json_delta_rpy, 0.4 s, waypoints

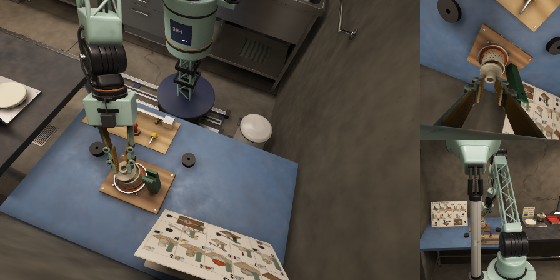R 929 129 154, 50 22 -84, -40 92 0, 31. Camera 1091 401 830, -48 -4 -88, -33 94 13

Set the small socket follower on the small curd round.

{"arm": {"position": {"x": -1.1, "y": 2.5, "z": -2.9}, "rotation": {"roll": -0.1, "pitch": 0.1, "yaw": 0.1}, "grip": 0.12}}
